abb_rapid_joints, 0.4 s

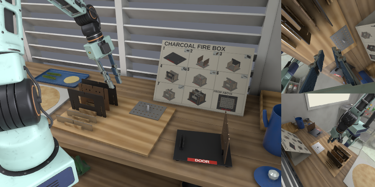R joints -64 34 -37 104 2 48 122, 467 206 1007, 16 -27 -95, 99 1 16, 30. Torso joints 414. Base. Camera -77 -544 1482, 58 63 -51, 72 -69 -4
MoveAbsJ [-63.7,33.9,-36.5,104.2,1.6,47.8,121.7], vmax, fine, tool0;
g_MoveTo 30.0;
Set_torso [414.3];
Set_base [0.0,0.0,0.0];

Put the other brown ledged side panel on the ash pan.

MoveAbsJ [-70.8,43.4,-33.2,88.8,-1.9,62.8,123.8], vmax, fine, tool0;
Set_base [-0.1,-0.1,0.0];
